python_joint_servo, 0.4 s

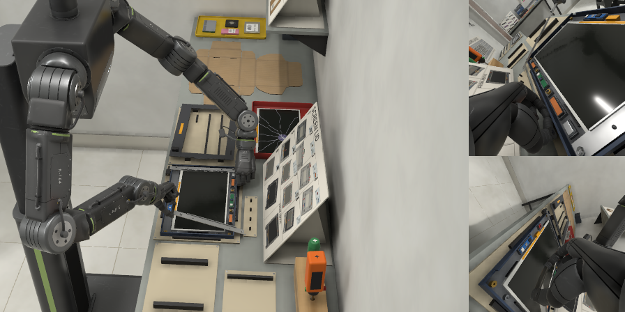R joints -6 39 -57 114 7 -30 -32, 284 -46 76, 50 0 -86, 3 100 2, 23, tips 13 15 105, 13 62 105, 5 38 53, -8 36 47, -18 36 42. L joints 41 25 -77 44 111 -48 -99, 474 154 4, 0 0 -100, 0 100 0, 0, tips 14 -33 90, 16 -43 91, 6 -37 57, -8 -35 50, -18 -34 46. Torso joints 925. Base. Camera 497 -1325 1340, -2 77 -64, 100 5 2
right.servo_j([-0.103, 0.674, -0.998, 1.982, 0.116, -0.529, -0.565])
right.gripper.move(0.023)
right.move_thumb(0.013, 0.015, 0.105)
right.move_index(0.013, 0.062, 0.105)
right.move_middle(0.005, 0.038, 0.053)
right.move_ring(-0.008, 0.036, 0.047)
right.move_little(-0.018, 0.036, 0.042)
left.servo_j([0.719, 0.438, -1.336, 0.774, 1.935, -0.838, -1.720])
left.gripper.move(0.000)
left.move_thumb(0.014, -0.033, 0.090)
left.move_index(0.016, -0.043, 0.091)
left.move_middle(0.006, -0.037, 0.057)
left.move_ring(-0.008, -0.035, 0.050)
left.move_little(-0.018, -0.034, 0.046)
torso.move(0.925)
base.move(0.000, 0.000, 0.000)

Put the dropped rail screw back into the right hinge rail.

right.gripper.move(0.007)
right.move_thumb(0.014, 0.038, 0.098)
right.move_index(0.016, 0.040, 0.098)
right.move_ring(-0.008, 0.035, 0.047)
left.servo_j([0.721, 0.435, -1.321, 0.742, 1.945, -0.859, -1.752])
left.move_thumb(0.014, -0.034, 0.089)
left.move_index(0.016, -0.041, 0.090)
left.move_ring(-0.008, -0.035, 0.051)
